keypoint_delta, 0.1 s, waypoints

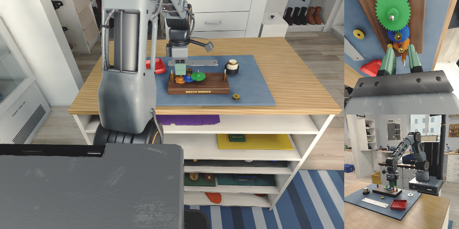R 12 413 686, 0 100 0, -5 0 -100, 28. Base. Camera 503, -3 68 73, 100 5 0

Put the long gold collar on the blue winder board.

R500521500499499473501499529 B500500500
